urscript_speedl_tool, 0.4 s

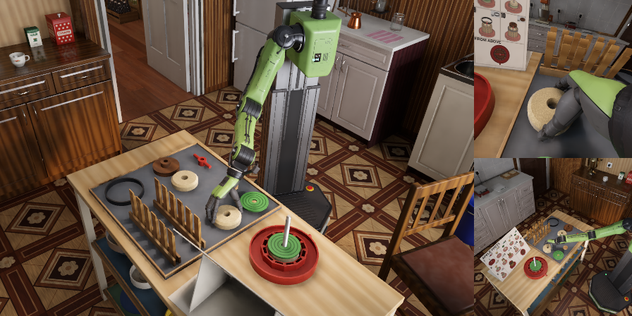R 2 1057 1088, 16 92 -36, -88 -3 -48, 96, tips 15 -8 124, 21 106 124, 4 106 124, -12 103 121. Base. Camera 1093, 2 59 80, 100 -3 0

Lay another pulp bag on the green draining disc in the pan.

speedl(in_tool([0.028, 0.001, -0.064, -0.03, -0.01, 0.08]), a=5)
rq_move(33)
set_thumb([0.002, 0.014, 0.005])
set_index([0.002, -0.020, 0.005])
set_middle([-0.001, -0.019, 0.001])
set_ring([0.000, -0.017, -0.001])
set_base([0.000, 0.000, 0.000])
